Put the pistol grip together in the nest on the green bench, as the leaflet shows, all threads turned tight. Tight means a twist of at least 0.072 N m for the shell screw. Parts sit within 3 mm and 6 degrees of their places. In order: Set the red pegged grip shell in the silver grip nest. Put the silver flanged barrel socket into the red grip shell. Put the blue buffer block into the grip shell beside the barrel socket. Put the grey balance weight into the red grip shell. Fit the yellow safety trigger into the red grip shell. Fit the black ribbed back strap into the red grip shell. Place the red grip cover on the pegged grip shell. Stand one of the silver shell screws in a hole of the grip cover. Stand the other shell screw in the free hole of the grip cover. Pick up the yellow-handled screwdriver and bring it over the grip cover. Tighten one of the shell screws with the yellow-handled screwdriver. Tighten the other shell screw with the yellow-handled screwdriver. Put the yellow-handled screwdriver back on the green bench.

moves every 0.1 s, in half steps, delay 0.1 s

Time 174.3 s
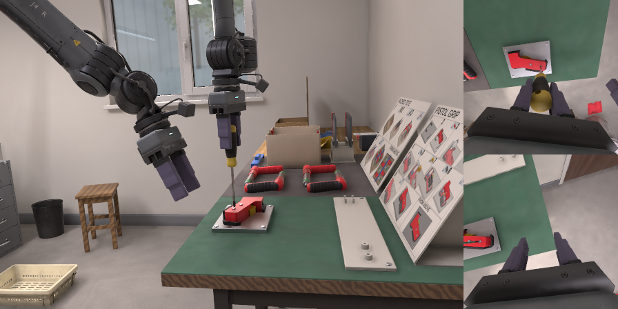C510 R478554434540591488472500404052e396441414 L499540484500600500460500408033e499478571

L500500500500400500500
L501498498500398500500
L502500501500398500500
L499500502500398500500
L500500500500398500500
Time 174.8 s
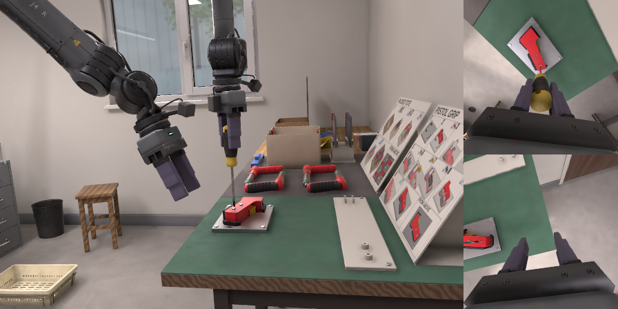C510 R478554434540591488472500404052e396441414 L499540485500600500554500416033e498478574

L500500500500400500500
L500500500501398498500
L500498500501398498500
L500498500500400500500
L500500500500400500500
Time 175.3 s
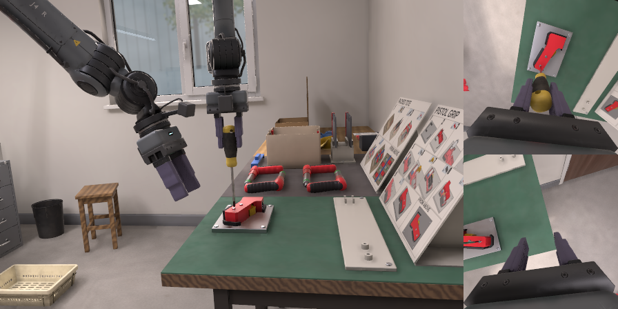C510 R478554434540591488472500404052e396441414 L499540485500600500600500498033e498478575

L498500501500398500500
L500500500500398500500
L500500500500398500500
L498498499500398500500e497498476
L500500500501398498500
